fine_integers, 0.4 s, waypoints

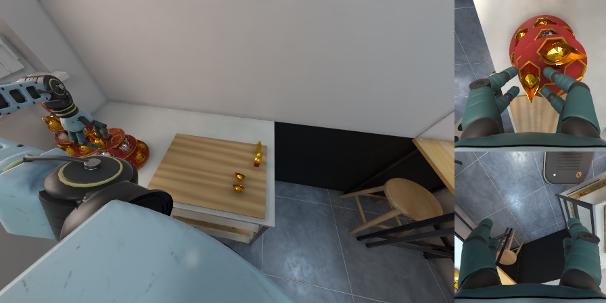R 299 -367 1062, 0 0 -100, 0 100 0, 112, tips 19 -66 131, 19 66 131, -19 66 131, -19 -66 131. L 136 713 943, 0 0 -100, 93 36 0, 38, tips 18 28 131, 19 -27 131, -19 -26 131, -19 27 131. Base. Head 36 52. Camera 112 45 1396, 50 36 -79, 59 -81 0
29907,-36702,106208,1,31371,40,11170,1858,-6590,13114,1857,6578,13118,-1857,6576,13119,-1857,-6575,13119,13649,71346,94343,-17823,-25856,-38,3817,1832,2752,13115,1857,-2685,13101,-1857,-2632,13128,-1857,2668,13114,0,0,0,6266,9071

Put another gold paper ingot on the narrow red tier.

29885,-36726,106200,1,31426,-13,11170,1858,-6583,13117,1857,6567,13123,-1857,6567,13123,-1857,-6567,13123,15827,67819,98684,-17820,-25860,-28,4381,1831,3039,13107,1857,-3002,13087,-1857,-3005,13113,-1857,2988,13101,-10,-19,-1,6256,9076
